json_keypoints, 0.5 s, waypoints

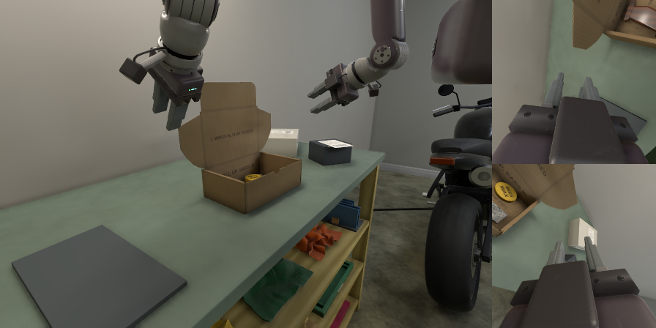R 463 -200 237, 86 -13 -49, 43 -34 84, 40. L 554 236 235, 66 -12 -75, -75 -9 -65, 40. Base. Camera 90 497 285, 66 -69 -30, -73 -68 -2
{"right": {"points": [359.3, -184.2, 295.4, 449.9, -189.4, 211.3, 475.7, -209.8, 261.9]}, "left": {"points": [474.9, 250.1, 324.6, 531.1, 233.3, 215.8, 576.1, 238.6, 254.5]}, "base": [0.0, 0.0, 0.000]}

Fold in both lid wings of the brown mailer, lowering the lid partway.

{"right": {"points": [407.0, -202.8, 305.9, 486.8, -186.1, 212.8, 521.9, -191.2, 261.6]}, "left": {"points": [546.3, 271.9, 327.1, 556.1, 215.4, 217.6, 612.5, 221.4, 235.7]}, "base": [0.1, 0.0, 0.000]}
